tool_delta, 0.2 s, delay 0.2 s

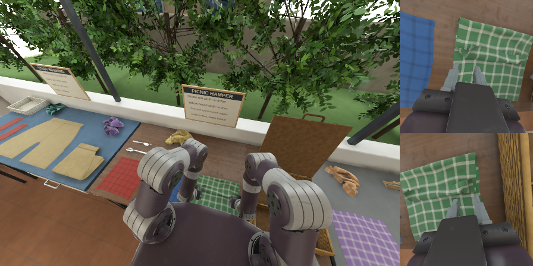R 212 873 233, 2 90 43, 97 10 -24, 36. L -15 875 285, 25 90 36, 95 -15 -29, 36. Base. Head 15 48. Camera 953, 0 74 67, 100 0 0

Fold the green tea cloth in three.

R477503487492471501500 L477499486510471500500 B500500500
